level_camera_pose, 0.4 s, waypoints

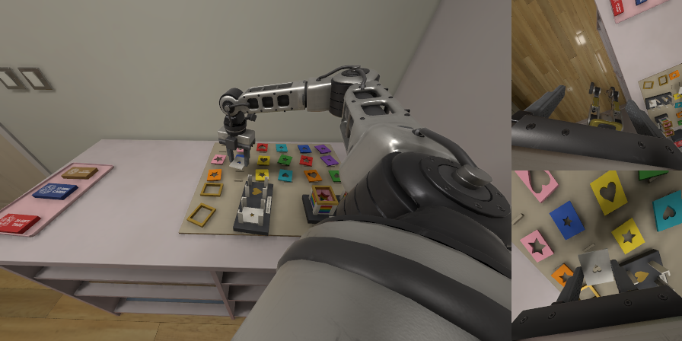R -60 367 492, 1 100 5, 93 1 -38, 50. L -470 -25 41, 0 100 0, 64 0 77, 110. Base. Head -50 40. Camera 1314, 0 64 77, 100 0 0
R485592373501600505593501462050 L382494260500600500564500577110 B500500500 E500500

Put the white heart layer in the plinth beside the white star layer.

R493584361505600503552500415047 E503498
